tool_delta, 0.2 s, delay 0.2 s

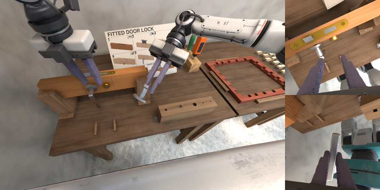R 22 302 255, -49 59 -64, 84 11 -53, 17. L -181 278 270, 4 99 9, 100 -4 -7, 44. Base. Head -10 53. Camera 520, 0 80 60, 100 0 0

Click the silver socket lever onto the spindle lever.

R478473520514477519483 L480546474494510532500 B500500500
